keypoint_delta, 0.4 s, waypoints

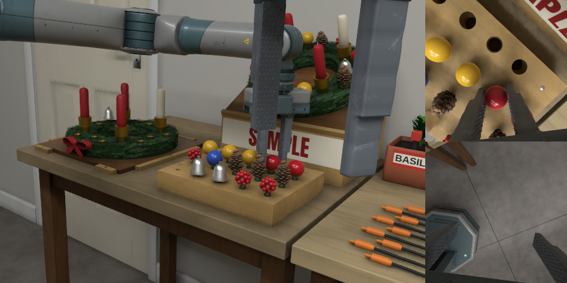R 81 90 361, 0 100 0, 38 0 -92, 128. L 138 295 897, 0 100 0, 97 0 24, 34. Base. Camera 358, 1 26 96, 100 -4 0

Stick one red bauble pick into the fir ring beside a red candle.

R500500500 L500484499491500499510500504 B500500500
